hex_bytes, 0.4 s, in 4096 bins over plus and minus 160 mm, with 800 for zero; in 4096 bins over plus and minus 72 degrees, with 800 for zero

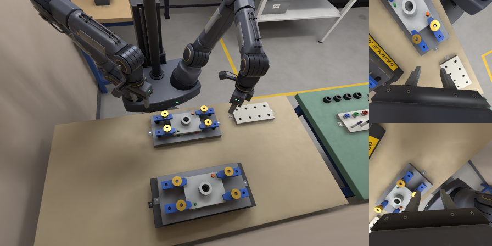R -148 621 453, 0 100 0, -87 0 49, 50. L 246 621 447, -1 100 0, 46 1 89, 50. Base. Camera 833, 5 87 50, 100 -6 0

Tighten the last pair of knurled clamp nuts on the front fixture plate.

87B8868088008008008A976A8698048008008008AA800800800
